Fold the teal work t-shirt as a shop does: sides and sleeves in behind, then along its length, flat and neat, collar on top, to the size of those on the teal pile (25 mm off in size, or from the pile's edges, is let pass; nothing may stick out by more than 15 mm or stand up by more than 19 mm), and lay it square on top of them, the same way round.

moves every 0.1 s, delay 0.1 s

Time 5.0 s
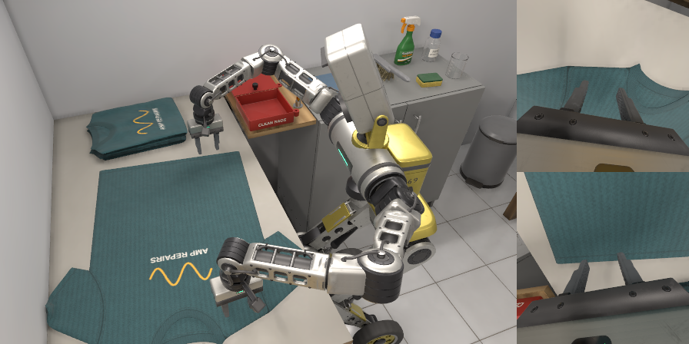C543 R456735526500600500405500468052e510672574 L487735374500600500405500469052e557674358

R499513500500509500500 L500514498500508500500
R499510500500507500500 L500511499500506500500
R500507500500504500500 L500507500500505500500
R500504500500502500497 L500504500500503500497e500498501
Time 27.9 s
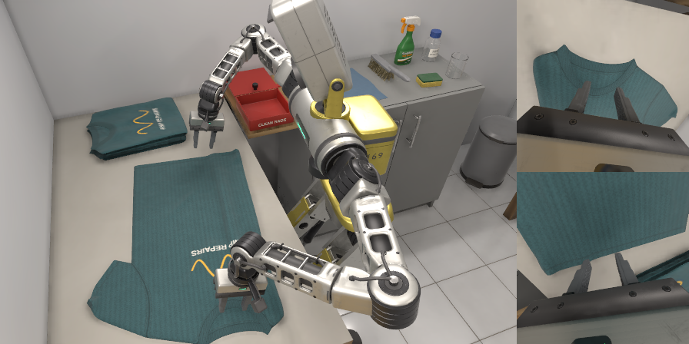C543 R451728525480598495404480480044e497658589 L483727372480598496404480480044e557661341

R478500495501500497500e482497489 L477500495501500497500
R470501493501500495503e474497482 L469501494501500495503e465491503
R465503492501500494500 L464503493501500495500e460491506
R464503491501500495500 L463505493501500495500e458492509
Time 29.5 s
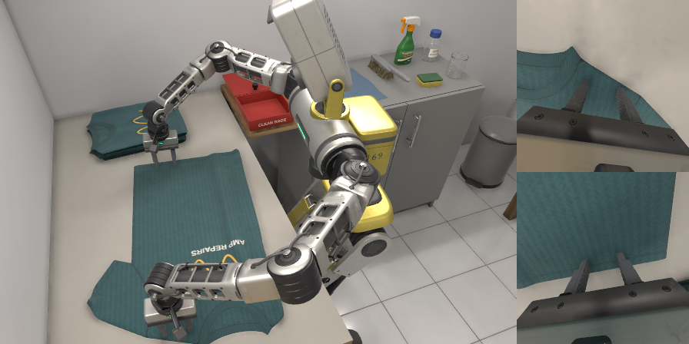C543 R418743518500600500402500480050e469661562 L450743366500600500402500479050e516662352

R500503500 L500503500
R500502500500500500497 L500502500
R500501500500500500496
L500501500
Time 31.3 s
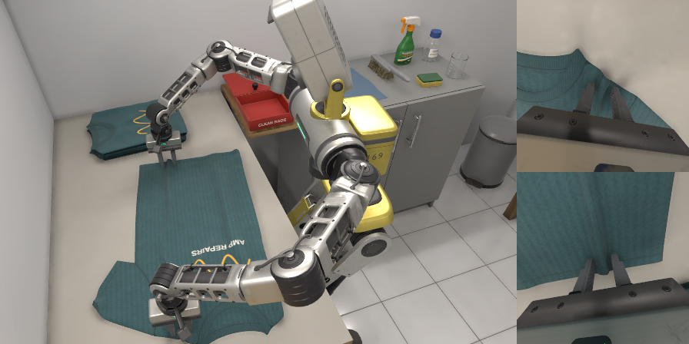C543 R421743518500600500402500480030e470661564 L452744366500600500402500480030e518662351

R503501501 L502501500
R502501501500500500495 L502501500500500500494
R502501501 L503501501
R503501501500500500496 L503501501500500500497e500497500
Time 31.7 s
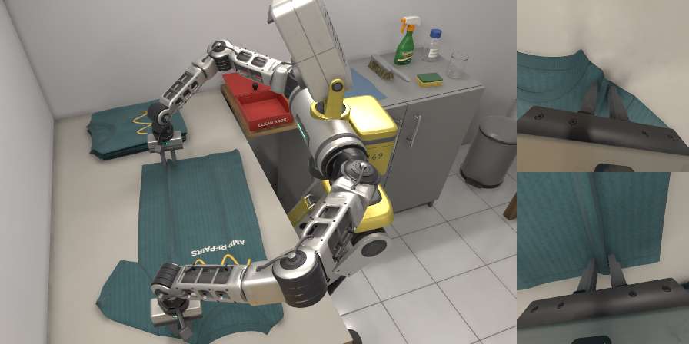C543 R422743519500600500402500480021e470661565 L453744366500600500402500480021e519662351

R503501501
R503501500500500500495 L502501500500500500494
R504501501 L504501501
R504501501 L505501501
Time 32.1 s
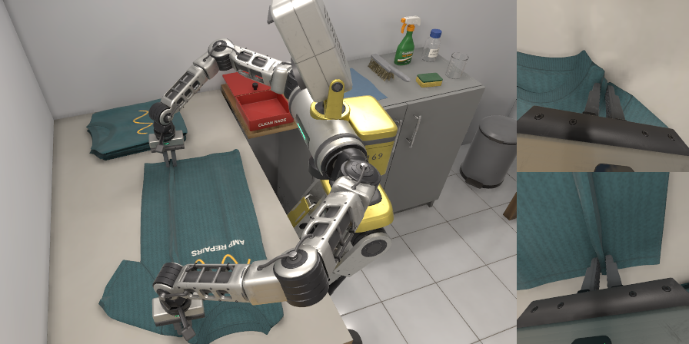C543 R423743519500600500402500480013e471661566 L455743367500600500402500480012e519661351

R503501501
hold
hold
R500501500500500499494 L500501500500500500494
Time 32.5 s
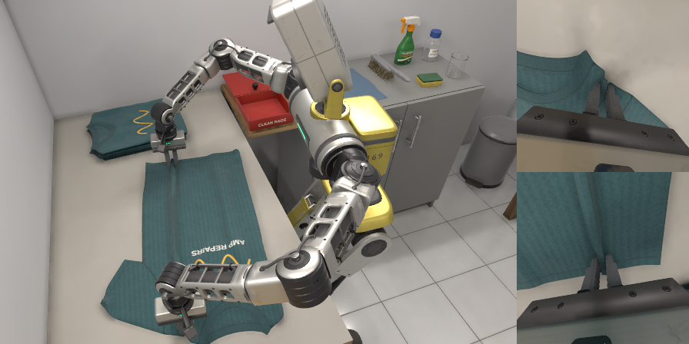C543 R424743519500600500402500480013e472661566 L455743367500600500402500480012e520661350

R500501500500500499494 L500501500500500500494
hold
L500501499
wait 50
R500499500 L501499500
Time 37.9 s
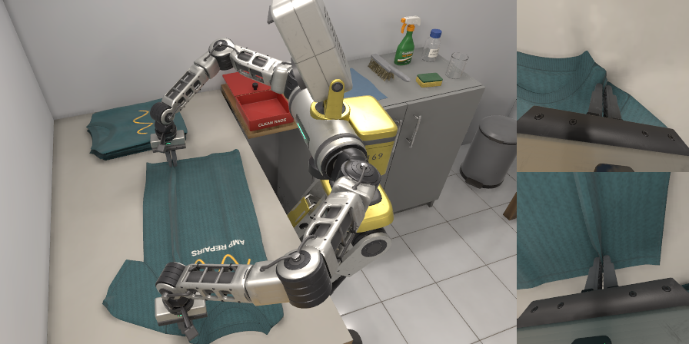C543 R424743519500600500402500480005e471661566 L456743367500600500402500480004e520661350

R501497500 L502497500
R503493501 L503493500
R505489501 L504489501
R508486502 L507485501
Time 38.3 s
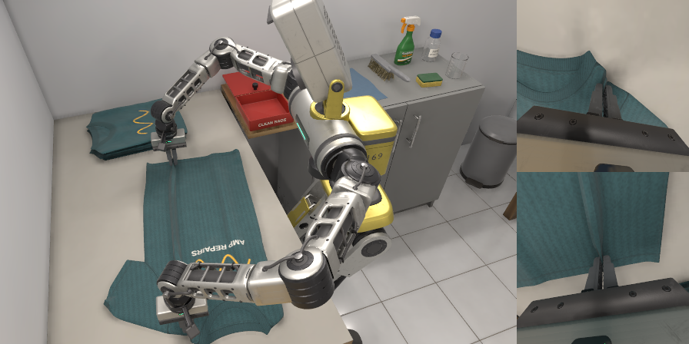C543 R426741519500600500402500480004e473660568 L457741367500600500402500480004e522660349

R510483503 L511483502500500499500
R513480504501500499500e508488508 L514481503500500498500
R515479504 L516479503
R517478503500500498500 L517478503500500498500
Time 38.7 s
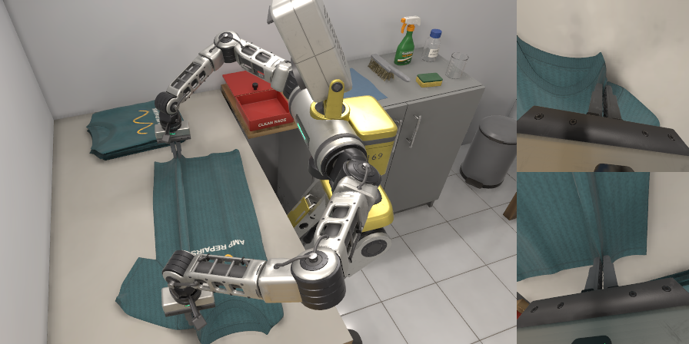C543 R431732521501600501402501480004e477656572 L463732368501600500402501480004e528657347

R518478504500500498500 L517478503
R517478504501500498500 L517478504501500498500e515492496
R517478504501500498500 L518478504501500498500e514492497
R518478504500500497500 L518478504500500497500
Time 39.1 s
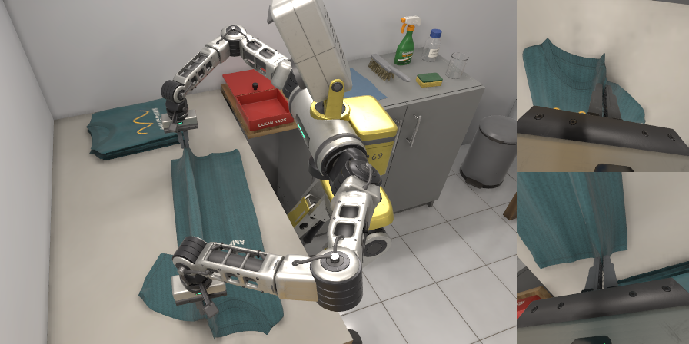C543 R439722522504600501402504480004e482653577 L471722370504600501402504480004e535654345

R518478504500500497500 L518478504500500497500
R518478504501500497500 L518478503501500498500
R518478504 L518479503501500497500
R518479504501500497500 L518479504501500497500
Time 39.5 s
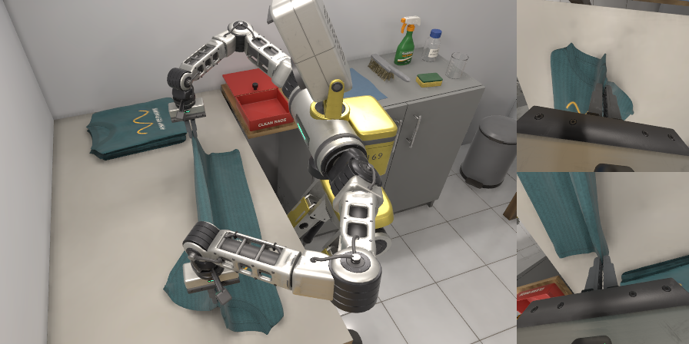C543 R447712524507600501402507480004e487651581 L479713371507600502402508480004e541653343

R518479504501500497500 L518478504501500497500
R518479503501500497500 L518478504500500497500
R519479504501500496500 L519479504500500496500
R519479505500500496500 L519480504501500496500
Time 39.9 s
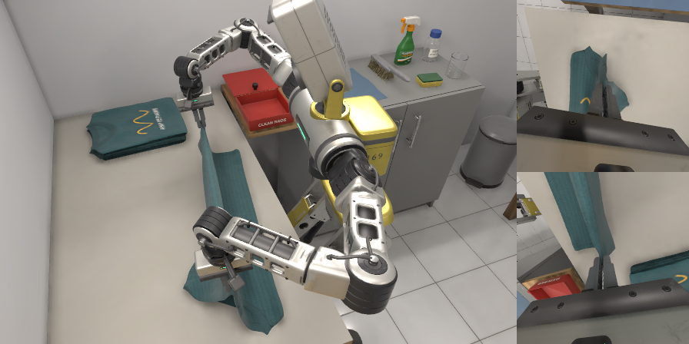C543 R455703526512599503403512480004e490650583 L487703373512599502403512480004e546652343

R519479504500500497500 L519480504501500497500
R519480504501500497500e508494504 L519480504501500496500
R519480504501500496500 L519479504501500496500
R520480505501500496500 L520480504501500496500
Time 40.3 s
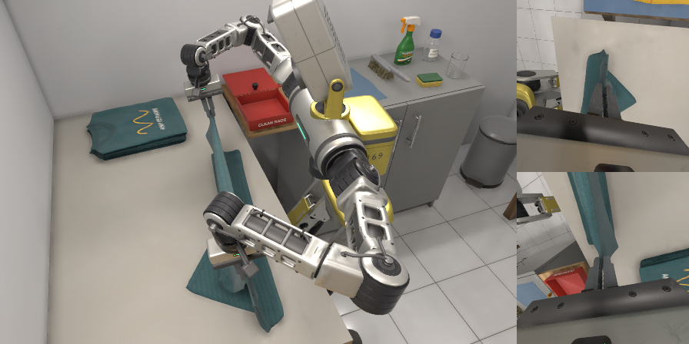C543 R464694528517599503403517480004e494649585 L495694375517599504404517480004e550652342

R521481505501500496500 L521481505500500497500
R521482505501500496500 L521482505500500497500
R521482504501500497500 L521483504501500496500
R519485504501500497500 L519485504501500496500e508496501
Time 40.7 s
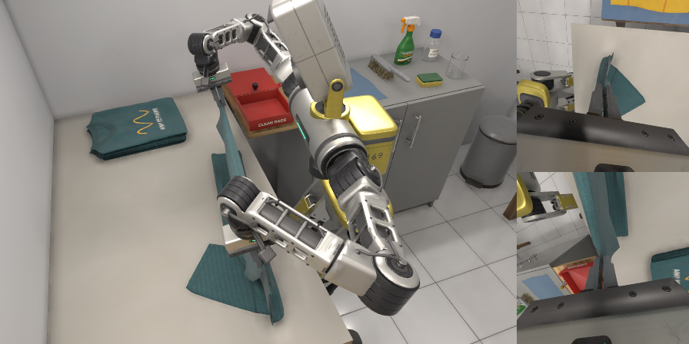C543 R473686530521598504404522480004e498649587 L505686377522598504404522480004e554652342

R517488504501500497500 L517488504501500497500e511491502
R515491504 L514491503e512491502
R512493502500500498500 L512493502500500498500e510492502
R507496501 L508495502e506493502
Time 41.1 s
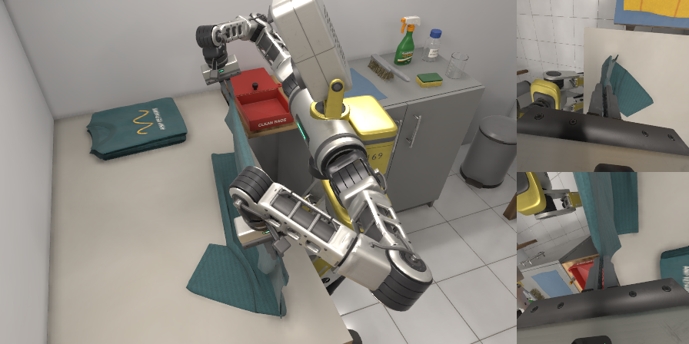C543 R480681531524597505405525480004e500649589 L511681378525597505405525480004e559649343

R504498501 L504497501e503496501
Le502498500
hold
hold
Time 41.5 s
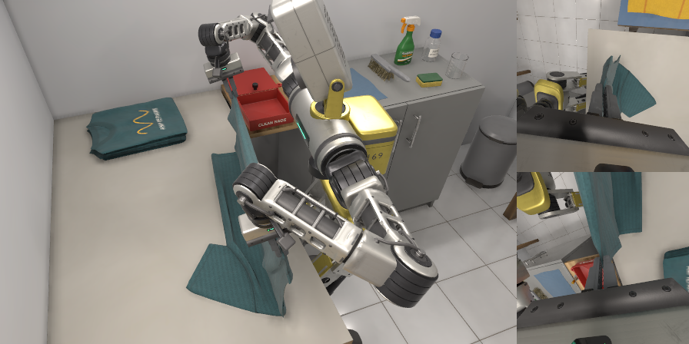C543 R481681531525597505405525480004e500649589 L513681378525597505405526480004e560648343

hold
hold
R500499500
hold
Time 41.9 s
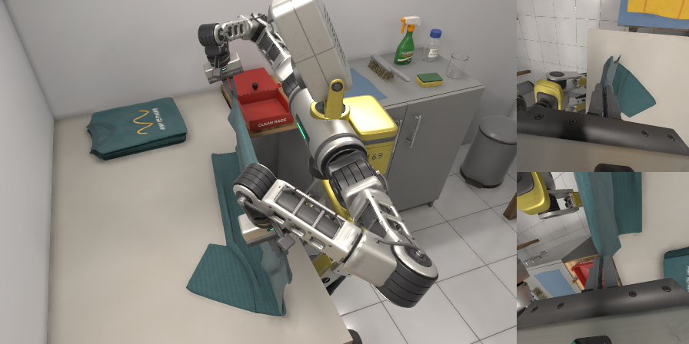C543 R481681531525597505405526480004e500649589 L512681378525597505405526480004e560648343

hold
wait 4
R498502500501500499500 L499502500501500499500
R497505500501500498500 L497505499501500498500
R494510499501500497500 L494509498500500497500e492500500
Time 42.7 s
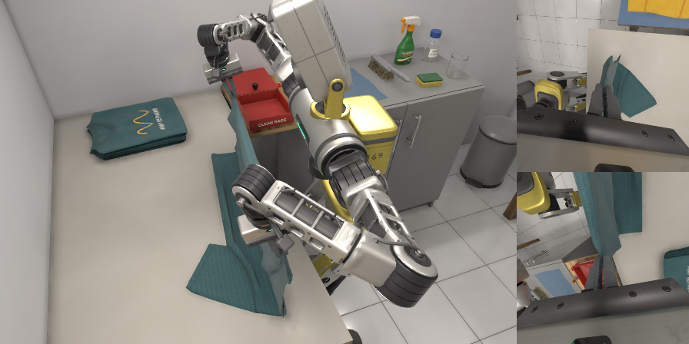C543 R480682531526596506406527481004e500649588 L512682378527596506406527480004e559648343

R491514498501500496500 L491513498500500496500e488502499
R487517497501500495500 L488517498501500495500e484501500
R485518497501500494500 L485518497502500494500
R483517497501500494500 L483517496501500495500
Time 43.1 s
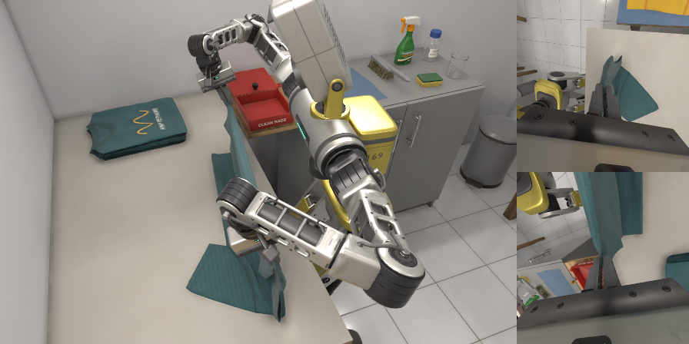C543 R475689530534594507408535481004e495649586 L507689377534594507408535481004e553647343

R482516496501500495500 L482516496501500495500
R482516496501500495500e485495488 L482516496501500495500
R482516496501500495500 L482516496501500495500
R484514497501500496500 L484515496501500495500
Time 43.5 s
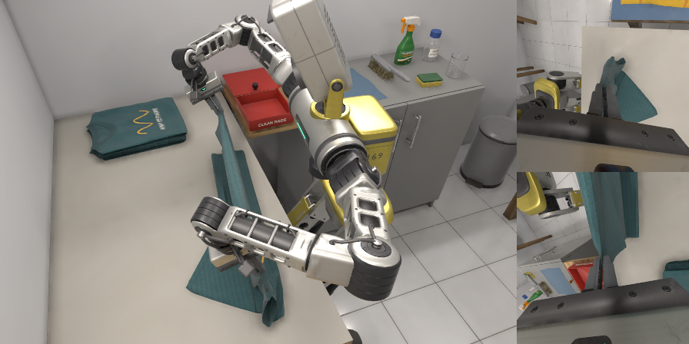C543 R467696528542590508411543482004e488647581 L499696376542591508411542482004e543644345

R487512498501500496500 L487513497501500496500
R491508498501500497500 L491508498501500497500
R495505499 L495504499
R498502500 L498502500
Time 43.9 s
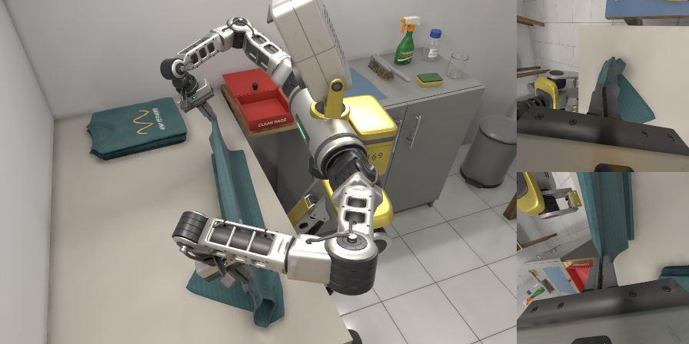C543 R463700527546588510414547482004e484648577 L494700375546588510414547482004e537644347

R499500500500500500500
hold
R500500500
hold
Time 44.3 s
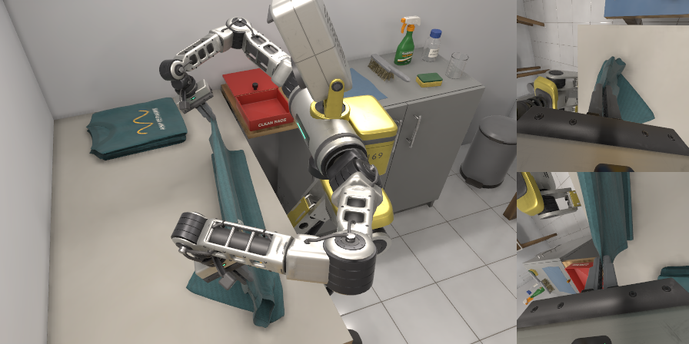C543 R462700527546588510414547482004e484648577 L494700375546588510413547482004e537644347

hold
hold
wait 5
R498502500500500499500 L497502499500500499500
R495504499500500498500 L494504498500500498500
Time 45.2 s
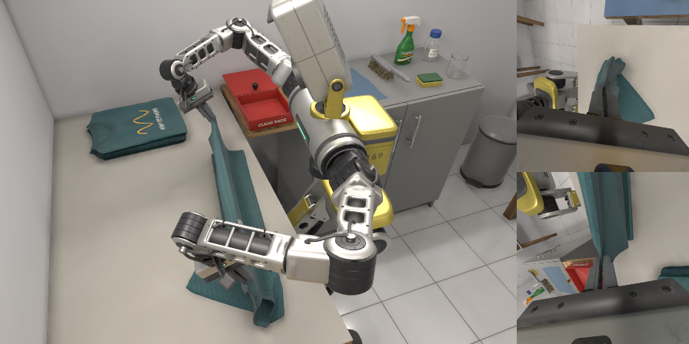C543 R462700527546588509414547482004e484648577 L494700374546588510414547482004e536644347

R490508498501500496500 L490508498501500496500
R486512497501500495500 L486512497501500495500
R483515496501500494500 L482515496501500494500
R481516496502500494500 L481516496501500494500
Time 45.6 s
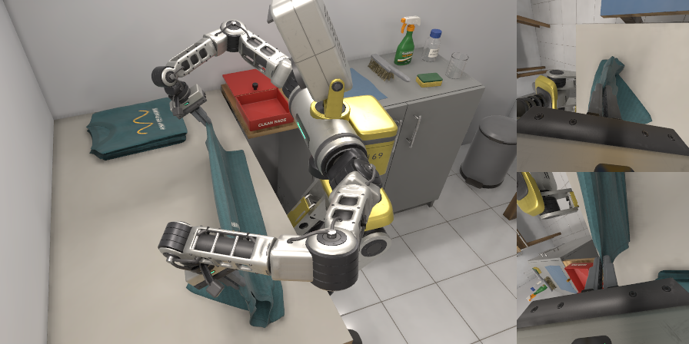C543 R456705526553584510417554483004e478649571 L488705373553584511417554483004e527645350

R481517496502500495500 L481517496501500495500e473504512
R482517496501499496500 L482517496501500496500e475506512
R483516497501499497500 L484516496501500497500e477508511
R485514497501500498500 L486514496500500497500
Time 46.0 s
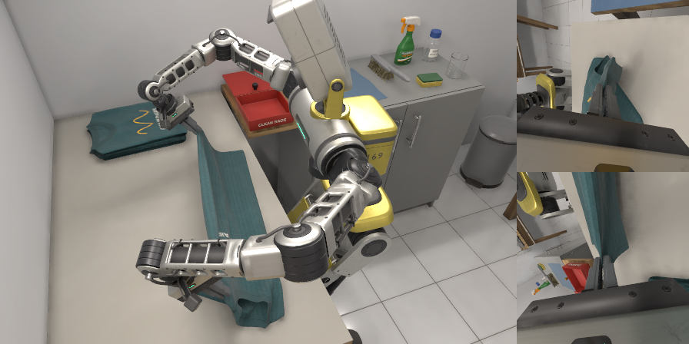C543 R448713524559580512422560484004e470653562 L480713372558580513421560484004e516648355

R490510498500500498500 L489510498500500498500
R494506499 L493506499
R497503500 L498503499500500499500
R499501500
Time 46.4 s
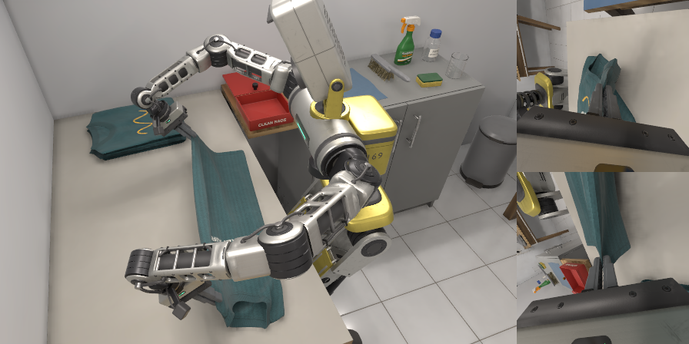C543 R445716524560579512423562484004e468655559 L476716371560579513423562484004e512650358

L500500500
hold
hold
hold
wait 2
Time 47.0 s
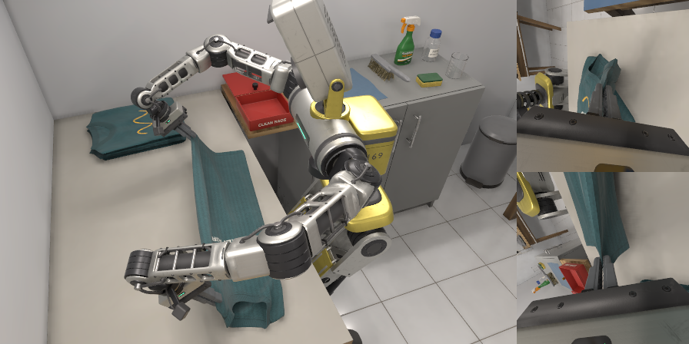C543 R445716524560579512423561484004e468655559 L476716371560579513423562484004e511650358

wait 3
R499501500 L499501500
R497503499 L497503499
R495507499 L495507499
R493511499 L493511499
R490514498 L490514498
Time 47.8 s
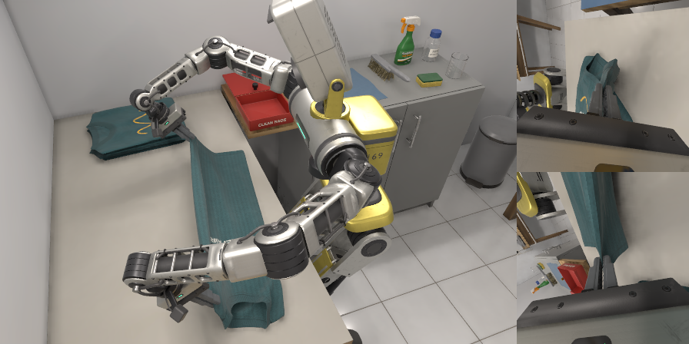C543 R443719524560579512423561484004e467656557 L474719371561579513423562484004e509652359

R488516497 L488516497500500501500
R486518497500500501500e493507485 L486517497500501502500
R484518497500500502500 L485518496499501502500
R484518497500500503500 L484518496499500502500
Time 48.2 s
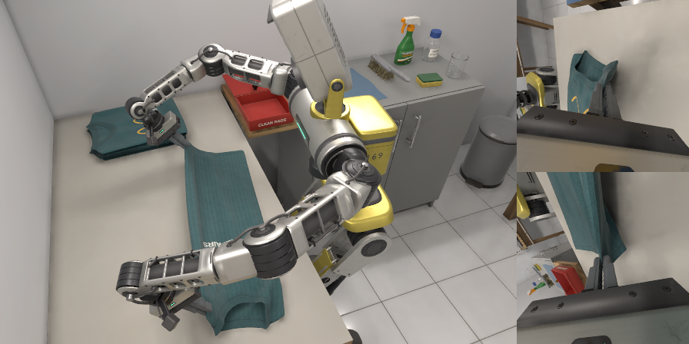C543 R437726522559580512422561484004e463660550 L468726369559580512422560484004e504658363

R484518496499500503500 L484518497499500503500
R484518496499500503500 L484518497499500504500
R485518497499500504500 L484518496499500504500
R485517497499500505500 L485517496499500504500
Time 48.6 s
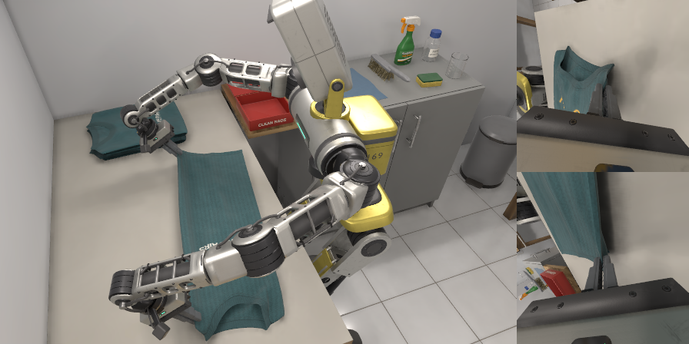C543 R430734521555583511419556483004e461665544 L461734368555583511419556483004e498664368

R486516497500500504500 L486516497499500504500
R487513497500500504500 L488513497499500504500
R489509498499500504500 L489510498499500503500
R493506499499500503500 L492505499499500503500
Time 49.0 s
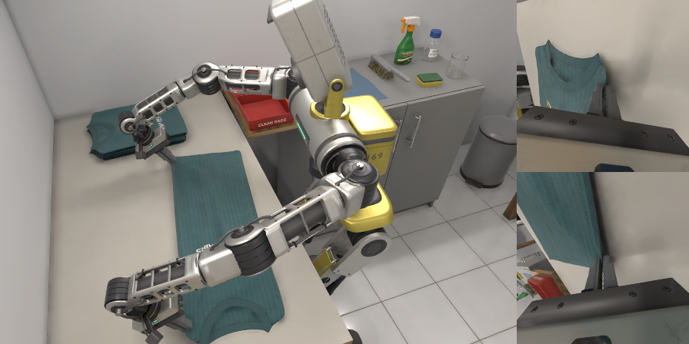C543 R424740519550586510416551483004e460669539 L456740367551586510416552482004e495670372

R495504499 L495503499
L498501499500500501500
hold
hold
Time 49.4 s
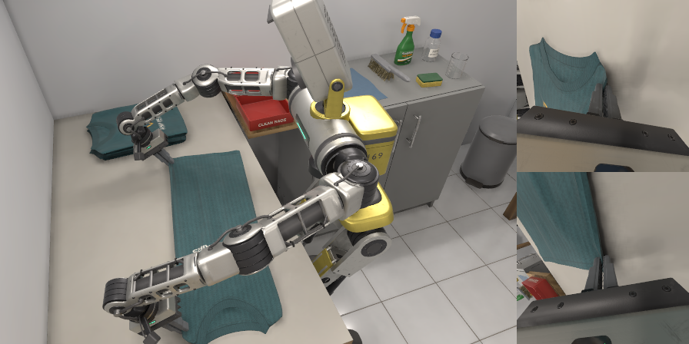C543 R423741519549586510415550482004e460670538 L454741366549587510415550482004e495670373

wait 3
R499500501 L499500499
R498500501 L498500498
R497501501 L498501498
R496501501 L498501498
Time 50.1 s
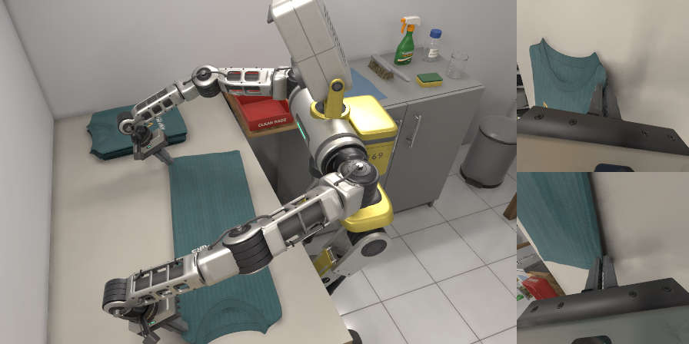C543 R422741519549586510415550483004e459671537 L454741366549587510415550482004e494671374

R497500500 L497501498
R498500500
R498500500 L499500499
hold
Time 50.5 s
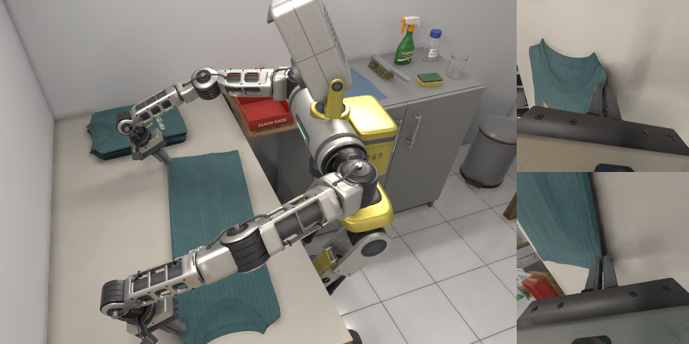C543 R421741520549586510415550483004e459672536 L453741365549587510415550482004e493672376

hold
hold
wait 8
R500501500500500500513 L500500500500500500513
hold
